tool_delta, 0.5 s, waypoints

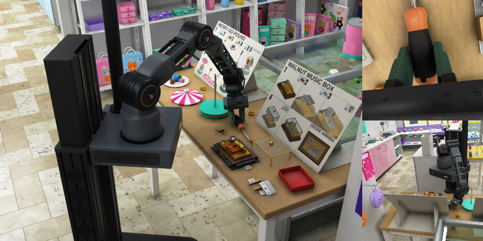R 214 1005 1670, 9 92 -38, -97 -2 -26, 32. Base. Camera 1027, -1 51 86, 100 3 0

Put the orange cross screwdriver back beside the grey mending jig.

R499501503500500500516 B500500500
